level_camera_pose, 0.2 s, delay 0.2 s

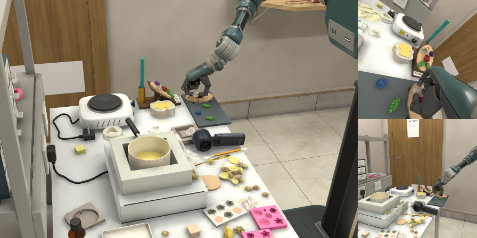R 82 798 1485, 0 100 -1, -99 1 16, 9, tips 17 29 107, 18 63 108, 6 44 67, -10 41 59, -22 41 54. Base. Camera 831, 1 52 86, 100 -2 0
R521699621500600499401501516009t500500500i500500500m500500500r500500500l500500500 B500500500

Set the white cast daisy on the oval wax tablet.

R520699622500600500402500518000t500502499i501495498m500500501l501500501
